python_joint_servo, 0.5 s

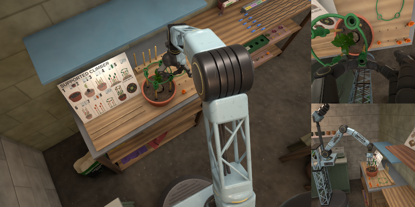R joints 9 37 -6 92 8 56 80, 741 -142 1121, -7 8 -99, -15 -99 -7, 19, tips 0 -24 159, 30 95 176, 0 18 161, -30 98 176. Torso joints 638. Base. Camera 209 182 2051, 40 -16 -90, -44 -90 -3
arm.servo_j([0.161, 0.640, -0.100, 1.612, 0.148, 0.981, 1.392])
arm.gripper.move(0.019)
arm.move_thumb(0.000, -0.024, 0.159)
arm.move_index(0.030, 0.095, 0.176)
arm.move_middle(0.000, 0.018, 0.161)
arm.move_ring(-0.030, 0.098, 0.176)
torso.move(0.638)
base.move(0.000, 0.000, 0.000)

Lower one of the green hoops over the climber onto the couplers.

arm.servo_j([0.167, 0.651, -0.094, 1.608, 0.154, 0.979, 1.378])
arm.gripper.move(0.005)
arm.move_thumb(0.000, -0.009, 0.150)
arm.move_middle(0.000, -0.005, 0.146)
arm.move_ring(-0.030, 0.097, 0.176)
